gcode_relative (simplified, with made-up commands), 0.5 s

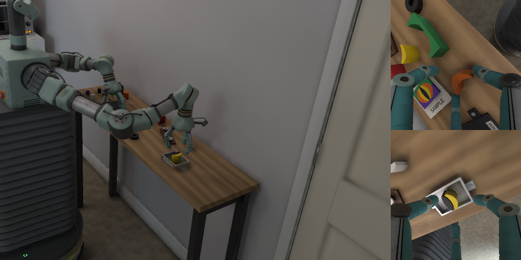R 475 -573 94, 0 4 -100, -87 -50 -2, 70, tips 0 -43 147, 38 22 147, -37 22 147. L 460 -72 46, 10 -42 -90, -94 26 -22, 66, tips 0 41 147, 35 -21 146, -35 -21 147. Base. Camera -507 -1774 971, 59 67 -46, 78 -61 11

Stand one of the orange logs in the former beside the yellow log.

T1 G91 G1 X0.0 Y0.0 Z0.0 A0.0 B0.0 C0.0 S70.4
T2 G91 G1 X0.2 Y0.1 Z0.5 A0.0 B0.0 C0.0 S57.2
T2 M100 (thumb) 0.0 -7.7 -0.2
T2 M100 (middle) 6.4 4.5 -0.5
